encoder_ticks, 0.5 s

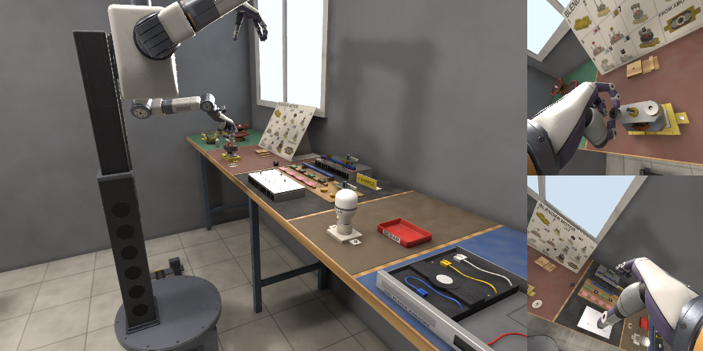R joints 117 13 -78 104 -97 102 -90, 449 47 1373, 0 0 -100, 100 0 0, 96, tips 15 -12 123, 21 106 124, 4 106 125, -13 107 122, -28 104 102. L joints -14 43 -6 118 10 -69 49, 432 375 911, 0 4 -100, -92 -38 -1, 3, tips 6 -34 106, 28 -60 107, 7 -44 69, -10 -41 63, -21 -40 56. Torso joints 846. Camera -48 -1209 1237, 38 87 -31, 91 -40 -3
3384,2194,1161,3236,948,3206,1024,96,15,-12,123,21,106,124,4,106,125,-13,107,122,-28,104,102,1891,2533,1982,3393,2163,1260,2606,3,6,-34,106,28,-60,107,7,-44,69,-10,-41,63,-21,-40,56,846

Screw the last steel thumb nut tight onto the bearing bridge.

3384,2194,1161,3236,948,3206,1023,96,15,-12,123,21,106,124,4,106,125,-13,107,122,-28,104,102,1892,2533,1982,3392,2164,1261,2605,12,18,-28,106,19,-67,107,7,-44,69,-10,-41,63,-21,-41,56,846
